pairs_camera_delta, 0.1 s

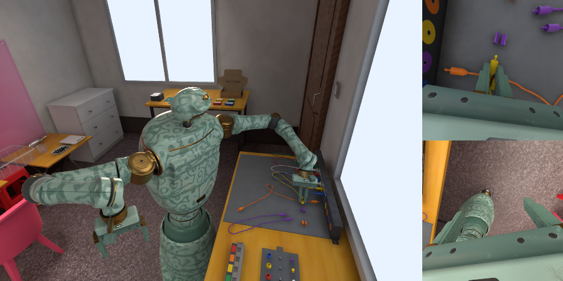R -257 316 700, 5 87 49, -91 25 -34, 110. L 455 296 1154, -6 99 11, -97 -9 24, 12. Base. Camera 860, -5 -87 -48

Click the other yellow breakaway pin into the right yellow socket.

R: position x=+0 y=+0 z=+0 | L: position x=+0 y=+3 z=+0 rotation rx=+0.0 ry=-0.4 rz=-0.2 grip=-11
